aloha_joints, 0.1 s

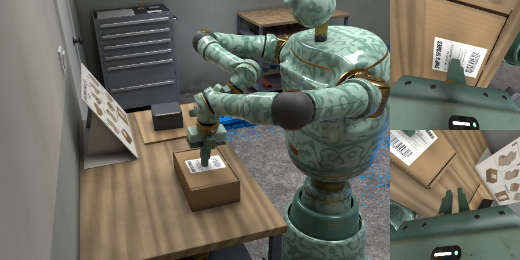R joints 110 23 -98 133 99 -122 91, 446 -73 148, 65 -7 -76, 65 -47 60, 14. L joints 113 27 -109 100 121 -81 4, 505 83 89, 8 -11 -99, -100 -1 -8, 0. Torso joints 285. Base. Camera 758 1082 736, -20 -87 -46, -97 25 -6
[1.969, 0.471, -1.894, 1.744, 2.106, -1.416, 0.066, 0.00, 1.912, 0.400, -1.716, 2.316, 1.731, -2.133, 1.585, 0.13, 0.285, 0.000, 0.000, 0.000]

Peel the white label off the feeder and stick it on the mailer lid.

[2.000, 0.487, -1.892, 1.799, 2.125, -1.424, 0.103, 0.00, 1.918, 0.476, -1.676, 2.314, 1.779, -2.114, 1.606, 0.13, 0.285, 0.000, 0.000, 0.000]
